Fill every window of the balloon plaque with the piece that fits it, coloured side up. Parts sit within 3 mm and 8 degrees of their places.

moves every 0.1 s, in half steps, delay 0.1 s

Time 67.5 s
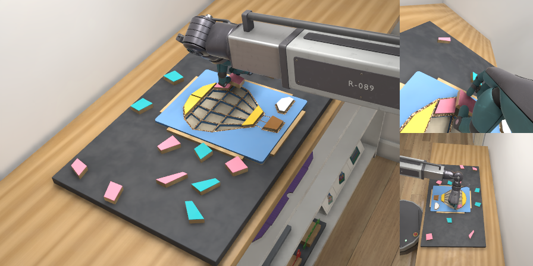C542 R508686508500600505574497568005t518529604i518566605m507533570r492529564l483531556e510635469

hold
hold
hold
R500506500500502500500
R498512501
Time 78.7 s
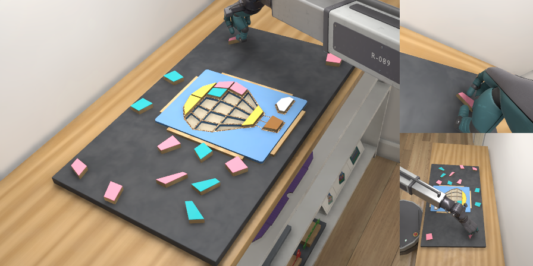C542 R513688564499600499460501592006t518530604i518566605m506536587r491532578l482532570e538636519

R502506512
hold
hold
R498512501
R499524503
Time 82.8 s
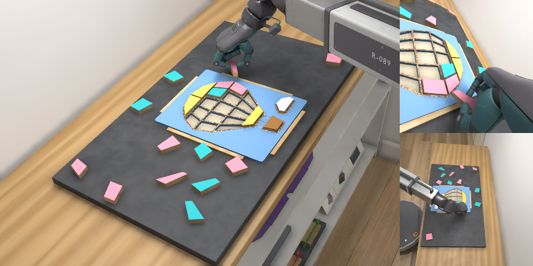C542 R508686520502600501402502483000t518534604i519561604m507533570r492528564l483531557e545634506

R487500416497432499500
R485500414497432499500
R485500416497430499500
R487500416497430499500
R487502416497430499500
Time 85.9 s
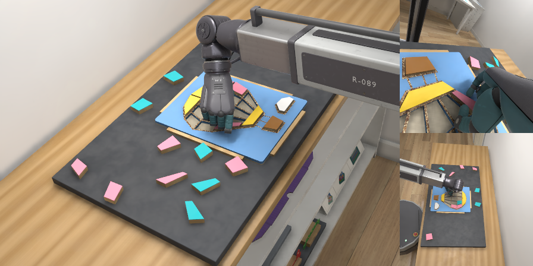C542 R501692472501600503496503400003t518530604i519565605m507533572r493528566l483531558e515639481

Rm499503510l500501509
Rm499503507l500501505
R500498500t500498500i500502500m500501504r500501503l500502504
R498484501t499495500i499505501m500501503r500501503l500501502
R494472500t499495500i499505500l500501502
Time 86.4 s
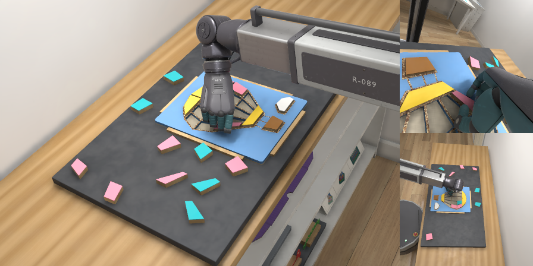C542 R501692472501600503496503400006t518530604i518566605m506536585r492530575l482532567e515639481

R468472492500508500500i499504500r499501502l500500502
R439480482498518501500r499501502
R410486475497526499500l500500502
R393490469498530501500
R384496466498532501500
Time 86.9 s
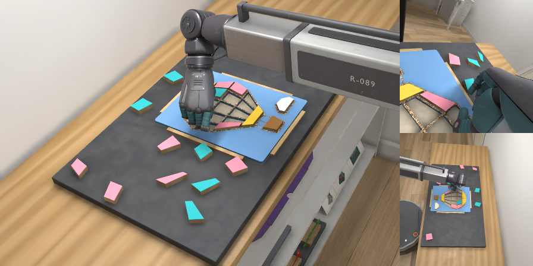C542 R487686468502600502482503402013t517525604i517570605m506536586r491531578l482532570e508634479

R384500466499532503500
R384502466499532503500
R384502466499534503500
R381502465499534503500
R383502464501534502500
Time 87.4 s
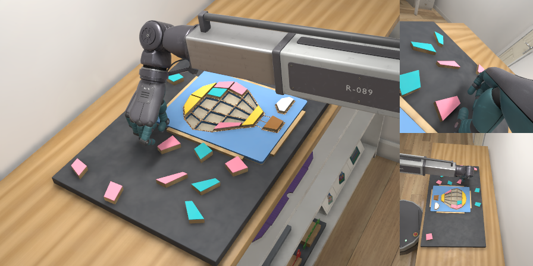C542 R457686458502600501455502411013t517525604i517571605m506536586r491531578l481532570e488634472

R384502466501532504500
R384502466499532504500
R384506466499534504500
R388512465499532503500
R407516471499526503500
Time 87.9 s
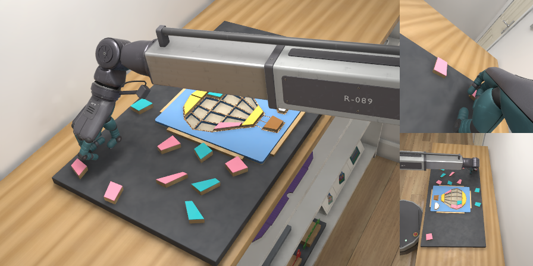C542 R427687449502600500431501427013t517525604i517571605m506536586r491531578l481532570e467635462

R431516480499520504500
R463510491501512504500
hold
hold
hold
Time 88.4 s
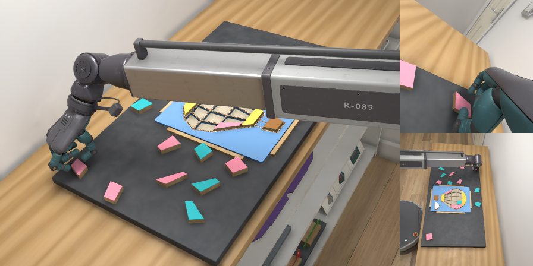C542 R415690445501600500423501436013t517525604i517571605m506536586r491531578l481532570e456638456

hold
hold
R501500504
hold
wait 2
R501512502
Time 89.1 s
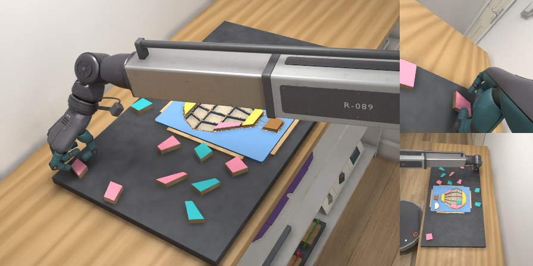C542 R415690446500600500423500436013t517525604i517571605m506536586r491531578l481532570e457638456

R503524503500498500500
R503524503
R501516502
R500508500
hold
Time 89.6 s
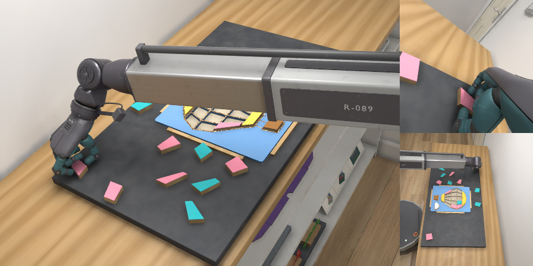C542 R416694446500600500424500435013t517525604i517571605m506536586r491531578l481532570e457642457

hold
Rt500503500i500497500
Rt501505500i501495500
hold
Rt500503500i500495500
Rt500499499i500498499r500500499
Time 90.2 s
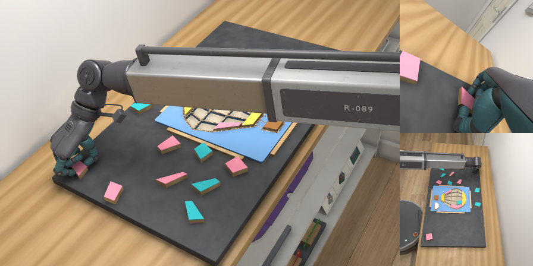C542 R416694446500600500424500435008t518529604i518567606m506536586r491531578l481532570e457642457

Rt500502499i501496498m500499497r500499496l501500498
R501496502t500503498i501496497m500498496l502499496
R501490502t501505498i501495498m500498496r500499496
R501482502t500505498m500498496r500499496l502500496
R499472503m500498496r500499496l502500496
R499474503m500499496r500499496l501500496
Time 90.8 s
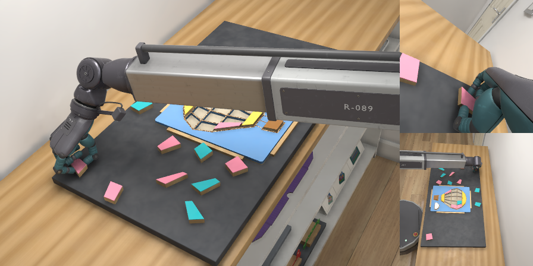C542 R416692446500600500424500435006t518529604i518566605m506534582r491530574l483531565e457640457

Rm500499496r500499496l501499496
R500496500m501499496r500499496l500499496
Rm501499496r500499496
Rm500499496r500499496l500500498
R501500502m500500496r500500496l500501498
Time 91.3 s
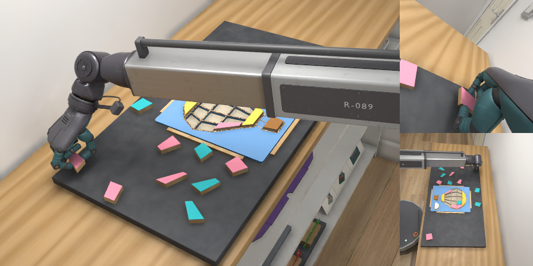C542 R416689446500600500424500435005t518529604i518566605m507532576r491529569l483530559e457637457

R506500504
R526494517500502500500
R552488530500504500500m500501498r500500497
R579486544500506500500
R594488551499506498500
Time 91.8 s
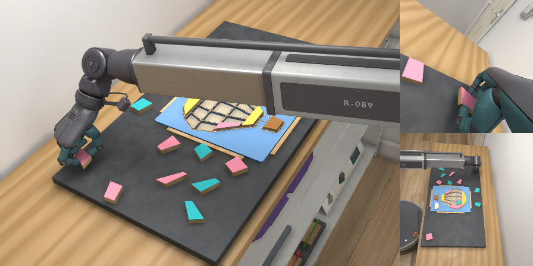C542 R421688449500600500423500436005t518529604i518566605m507532571r492529565l483531556e462636459

R601492553499506498500
R599496554501506497500
R602500555501506497500
R599500554501504497500
R602500555501506497500
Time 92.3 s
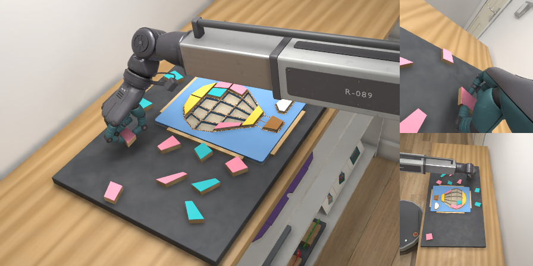C542 R446686462501600501419501441005t518529604i518566605m507533570r492528565l483531556e487634468

R599500554501506497500
R600502556501506497500
R597506553501506497500
R579512544
R557514532501502497500
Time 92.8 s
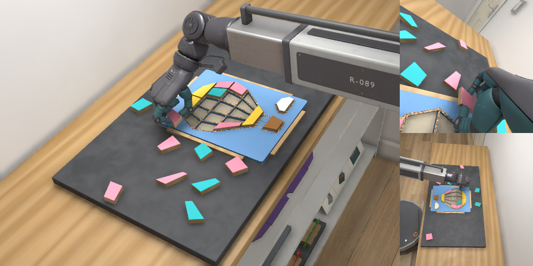C542 R473687476501600502416502446005t518529604i518566605m507533570r492528565l483531556e511634477

R529510518
hold
hold
R498500501
hold
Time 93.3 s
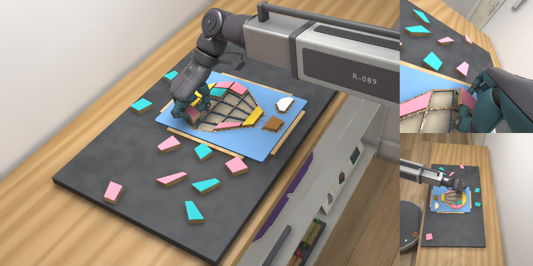C542 R481689480502600502416503446005t518529604i518566605m507533570r492528565l483531556e518636480

hold
R498508501500502500500
R498514501
R498514501
R498512501
R500510500
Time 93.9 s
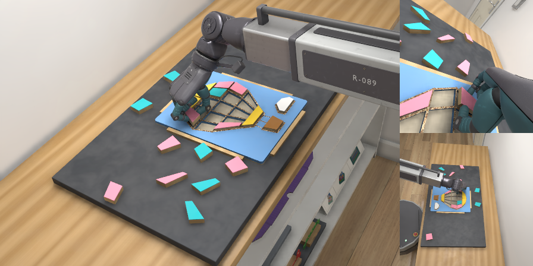C542 R480691480502600502415503447005t518529604i518566605m507533570r492528565l483531556e518637479

R500508500t500503499i500496499
Rt500501500i500499500r500500499
Rt500499500i500501500r500500499
Rr499500500
Rt500499500i500501500r499500500
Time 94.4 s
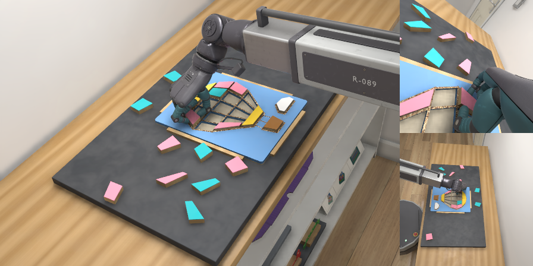C542 R481692480502600502415503447007t518528604i518567605m507533570r492528565l483531556e518638479

Rt500498500i500501500r500500499
Ri500501500r500500499
Ri500501500
hold
hold
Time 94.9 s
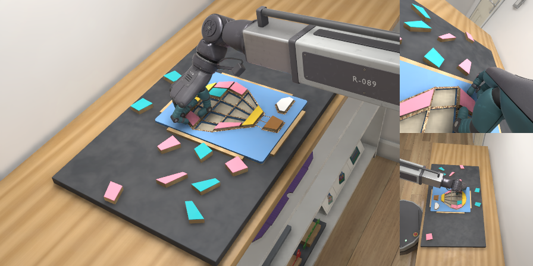C542 R480692480502600502415503447009t518526604i518569605m507533570r491528565l483531556e518638479

hold
R498502501
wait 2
R498486501t500499500i500502500
R494472496500502500500
R479470473498512501500m500501506r500500503l500499504
R458476448498522501500m500502509r500500505l500499507
R437486424500534500500m499502509r500502509l500500506
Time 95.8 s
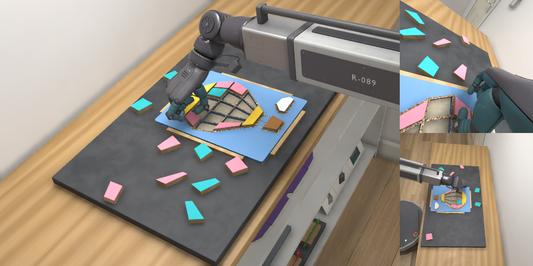C542 R478687476502600501412502452011t518525604i518570605m507533573r491528567l483531558e517635477

R425492406500540500500i499500500m499502508l500501509
R421498398499544503500m499502507r500501503
R421500398499544503500m500501506r500501503l500501503
R421502398501546502500m500501504r500501503l500501502
R419504400501544504500l500501502
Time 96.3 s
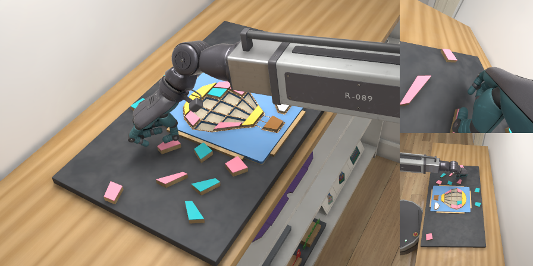C542 R458686452503600500401503486013t518525604i517571605m506536585r491530576l482531567e507633450

R419506398499544504500l500501504
R422510401499542503500
R436514418501536502500
R454518441501526504500
R476514470499514503500
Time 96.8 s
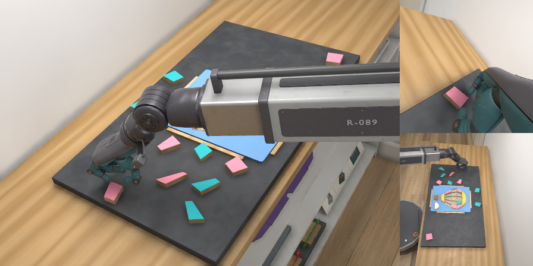C542 R440688428501600500402501522013t518525604i517571605m506536586r491531579l482532570e492635422

R491506490
hold
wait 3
R501500504
hold
hold
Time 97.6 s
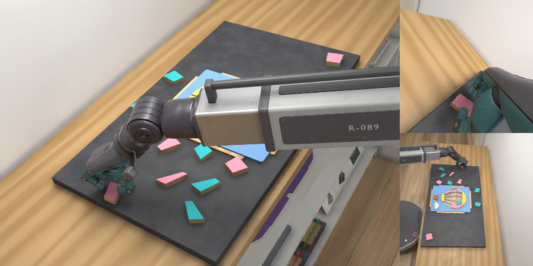C542 R438690425500600500403500526013t518525604i517571605m506536586r491531579l482532570e489637417

hold
R501508502
R501516502
R501518502
R499512503
hold
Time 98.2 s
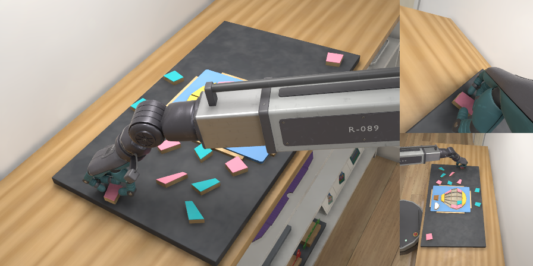C542 R438692425500600500403500526013t518525604i517571605m506536586r491531579l482532570e490639417

hold
Rt500502500i500498500
Rt500505500i501495500
hold
Ri501495500
Rt500500499i500498499
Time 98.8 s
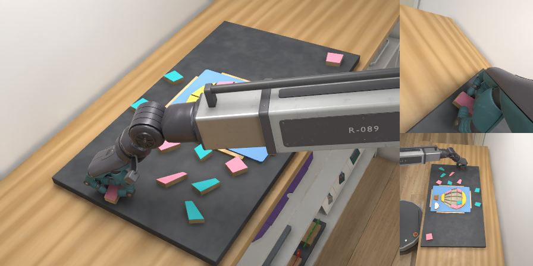C542 R438693425500600500403500526009t518528604i518568606m506536586r491531579l482532570e489639417

Rt500502498i500496498m500499497r500499497l500500498
R501500502t500504498m500498496r500499496l501499496
R501494502t501505498i501495498m500498496r500499496
R501488502m500498496r500499496l502499496
R499478503t500505499i501495498m500498496r500499496l501499496
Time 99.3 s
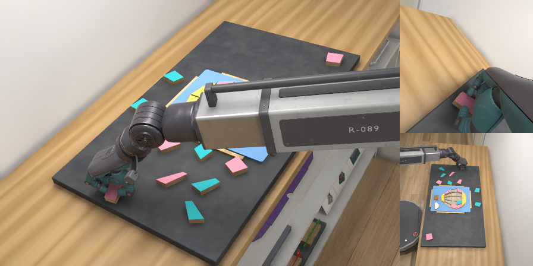C542 R438692425500600500403500526006t518528604i518566605m506535583r492530576l483531567e490639417

R499472503i501494498m500499496r500499496
R501480502m500499496r500499496l501500496
Rt500505498m501499496r500499496l501500496
R499498503m501499496r500499496
Rm500499496r500499496l500500497
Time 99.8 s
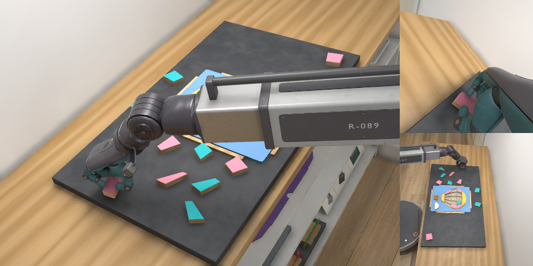C542 R438688425500600500403500526005t518529605i518566605m507532577r492529570l484531561e490635417

Rm500500496r500499496
hold
R513496513500490500500
R531490532500474500500m500501498r500501498
R553488552498458501500
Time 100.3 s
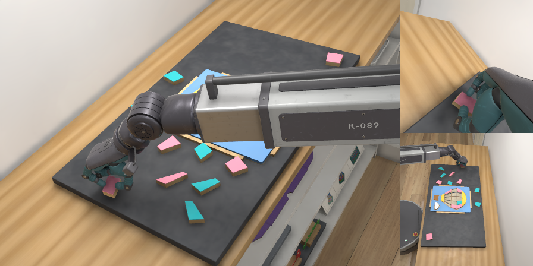C542 R439687426500600500403500523005t518529605i518566605m507532572r492528566l483531557e490635418

R571488570496444501500
R577490576496438501500r500501497
R578494578496434501500
R578498578497434499500
R578500580497434499500
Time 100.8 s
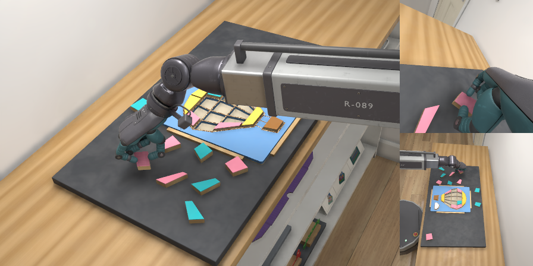C542 R456684442499600498403499475005t518529605i518566605m507533570r492529565l483531557e504633443

R580500579497434499500
R580500579497434497500
R580502577497434497500
R578506580496432495500
R571510570498440494500
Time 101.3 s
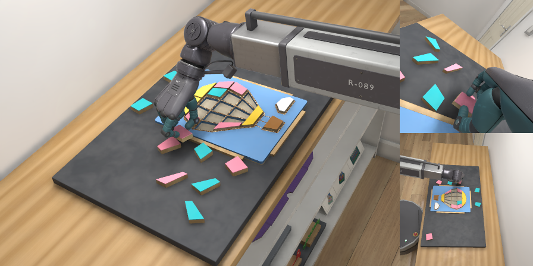C542 R477684462500600497433498426005t518529605i518566605m507533570r492529564l483531557e511633471

R556512555499454496500
R535512535501470496500
hold
R501504504501496496500
hold
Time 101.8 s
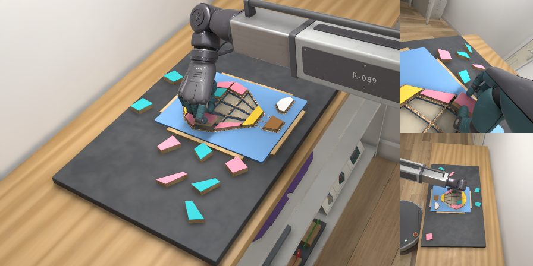C542 R489686474503600497463498407005t518529605i518566605m507533570r492529564l483531557e512635485

hold
R501500502
hold
R500506500500496500500
R499514498500494500500
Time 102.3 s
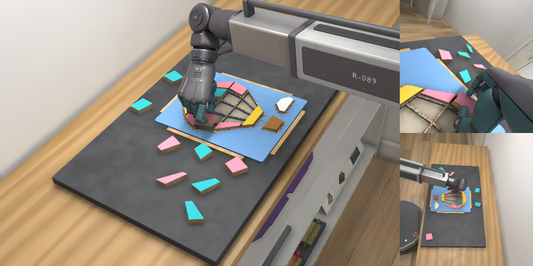C542 R489687474504600497464499407005t518529605i518566605m507533570r492529564l483531557e511635485

R500514500
R500512500
R499508503
R498508501
R498508501
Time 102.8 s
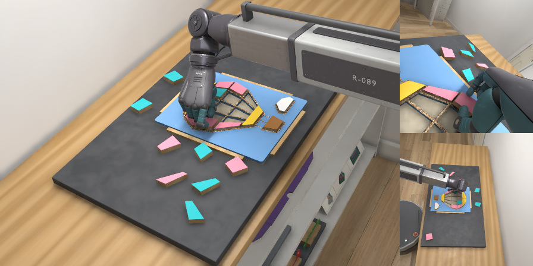C542 R489690474504600497466499406005t518529605i518566605m507533570r492529564l483531557e511638485

R500510500t500504498i500496498
Rt500501499i500499499r500500499
Rt500499500i500501500r500499500l500500499
Rr499500500l499500500
Rt500498500i500501500r500501500l500500501
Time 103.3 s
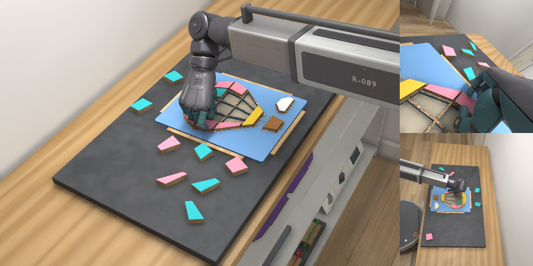C542 R490691474504600497466499406006t518529604i518566605m507533570r493528565l483531556e511639485

Rt500498500i500503500m500501506r500501504l500500502
Rm500501511r500501506l500500508
Rm499502511l500500508
Ri499500500m499502510r499501504l500502510
Rm499502506r499501503
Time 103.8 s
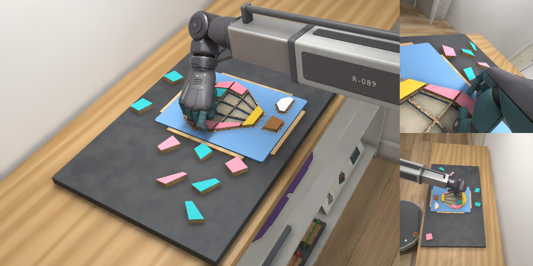C542 R490691474504600497466499406010t518526604i518569605m507534581r492530571l482530564e511639485

Rm500501503r499501503l500502505
Rm500501502r500501503
Rm500501502
Rr500500502
Rl501500502
R498500501r500500501
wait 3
R500488500
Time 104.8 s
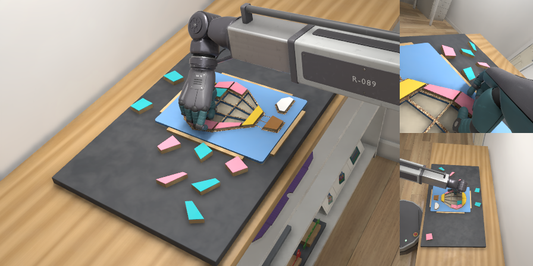C542 R489691473504600497466499406011t518526604i517569605m506536587r492532578l482532571e510639485

R500476500
R498466501
R498462501
R498476501
hold
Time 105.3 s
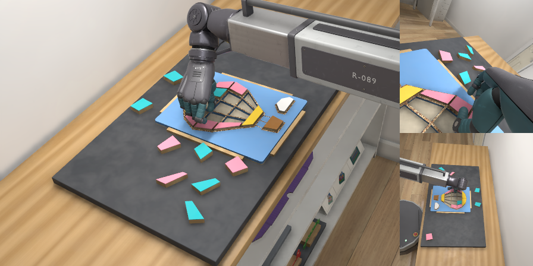C542 R489685473504600497466499406011t518526604i517569605m506536587r492532578l482532571e511634485

hold
R500500500
B495505500
B486514500
B476524500
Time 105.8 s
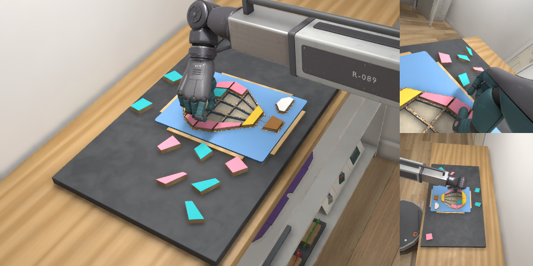C542 R490684472504600497466498406011t518526604i517569605m506536587r492532578l482532571e511633484

B468531500
B464535500
R500498500 B464535500
B468532500
B474526500
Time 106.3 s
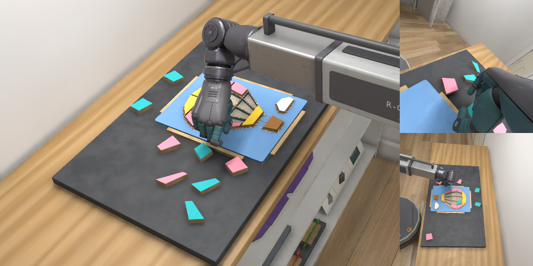C542 R499683449504600497466499406011t518526604i517569605m506536587r492532578l482532571e519633464

B483517500
hold
hold
hold
hold
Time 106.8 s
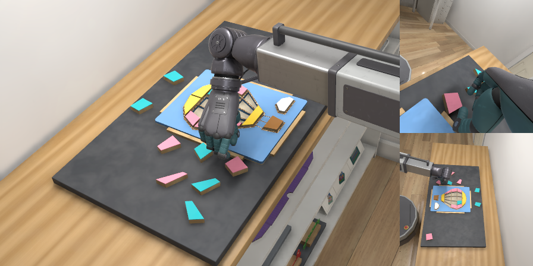C542 R501684442504600497466499406011t518526604i517569605m506536587r492532578l482532571e522633454

hold
hold
hold
R502500499500516500500t499498500i500502500
R507502496501536502500t499496500i499505500
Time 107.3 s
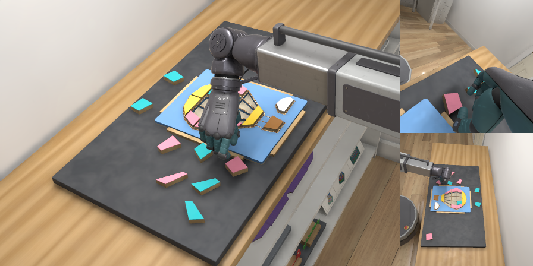C542 R501684442504600497465499406011t518526604i517569605m506536587r492532578l482532571e523633454

R510508492503552503500
R511514490505560503500
R511516490505564503500
R511516490505562503500
R510518492503552503500
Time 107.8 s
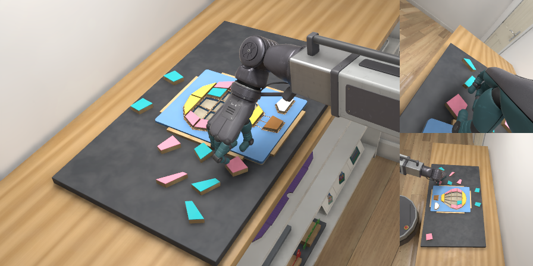C542 R504686440501600499425500434018t517522604i517574605m506536587r492532578l482532571e537634445

R506518494503538501500
R501512497502520499500
hold
hold
hold
R499512503501500502500
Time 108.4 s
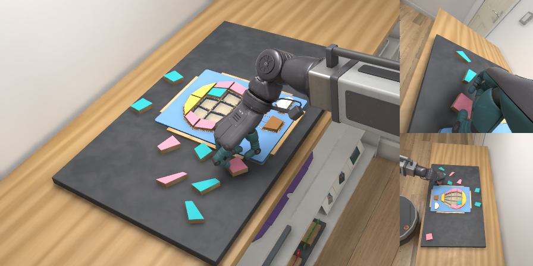C542 R505689439500600500412500453018t517522604i517574605m506536587r492532578l482532571e545636437

R499520503
R499518503
R499510503
hold
R498502501
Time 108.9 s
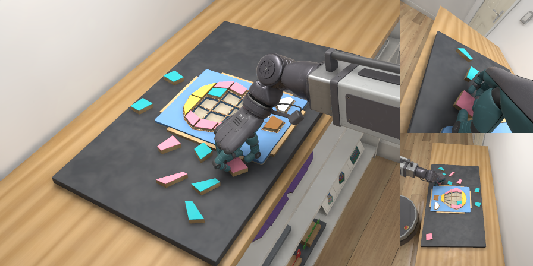C542 R505693439499600500411500453018t517522604i517574605m506536587r492532578l482532571e545639438

Rt500502500i500498500
Rt501505500i501495500
hold
Ri500495500
Rt500500499i500499499
Rt500502498i501496498m500499497r500499497l501500498
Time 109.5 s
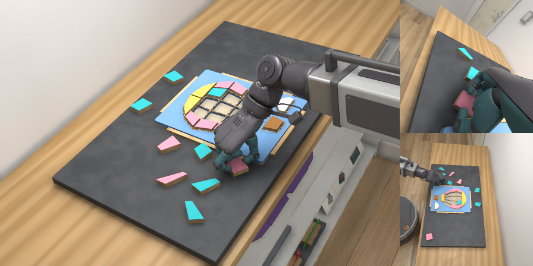C542 R505693439499600500412500453013t518525605i517570606m506536587r492532578l482532571e545639438

Rt500503498i501496498m500498496r500499496l502499496
R500496500t500504499i501495499m500498496r500499496
R500488500t500505499m500498496r500499496l502499496
R499478503i500494499m500498496r500499496l501499496
R499472503i500494498m501499496r500499496l501499496
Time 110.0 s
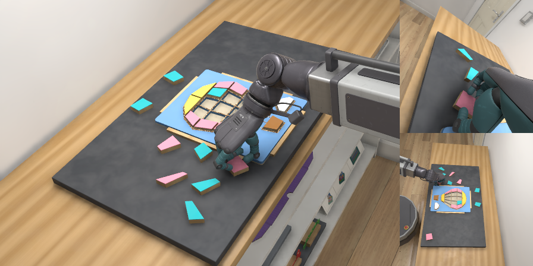C542 R505692439499600500412500453011t517525604i518569605m506534582r492531574l483531566e545638437

R499478503t500505498m501499496r500499496l501499496
Rm500499496r500499496l501500497
Rm500499496r500499496l501500497
Rm500499496r500499496
R497500505500502500500m500499496r500499496l500501498
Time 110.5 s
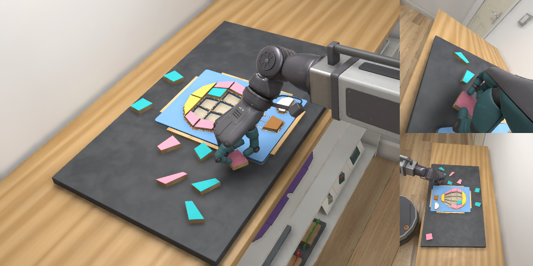C542 R505687439499600500411500453010t517526604i517569606m507532575r492529568l483530560e545635437

R492494528500514500500
R484486556497530499500m500500497r499500497l500501499
R478486583497546499500
R473490599498554501500
R471496604499558503500m500501499r500501498l501500500
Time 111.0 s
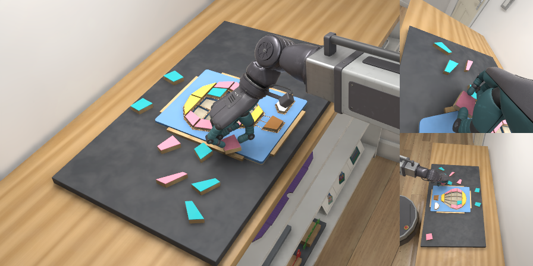C542 R502685452500600499403500476009t518526604i517569606m507532571r492528565l483531557e544633443

R471498606499560503500
R473498605499560503500
R471500606499560503500
R471502604501558502500
R472504602501556502500
